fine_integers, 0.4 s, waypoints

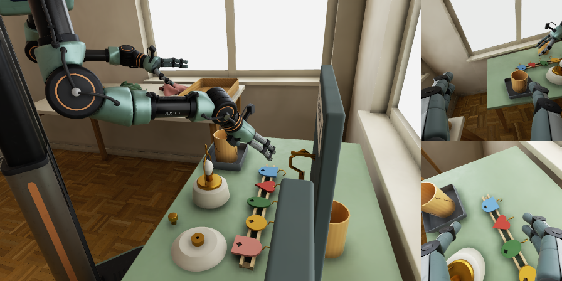R 496 -279 165, 58 22 -79, 34 -94 -1, 108, tips 0 -63 145, 12 62 147, -12 62 146. L 461 201 324, 69 -65 -32, -73 -62 -29, 126, tips 0 75 145, 12 -74 147, -12 -74 147. Base. Camera 56 -900 578, 39 81 -45, 88 -47 -8
49580,-27914,16492,-28133,-4925,-9715,10789,0,-6325,14522,1152,6168,14684,-1151,6180,14649,46069,20139,32377,20341,-12055,16483,12610,0,7515,14544,1151,-7409,14653,-1152,-7409,14653,0,0,0

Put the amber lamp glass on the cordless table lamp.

48334,-39466,17030,-29948,1565,-10194,10829,0,-6321,14525,1152,6145,14660,-1152,6157,14641,46055,20141,32380,20340,-12057,16498,12610,0,7516,14544,1151,-7410,14652,-1152,-7410,14652,6,-12,-1
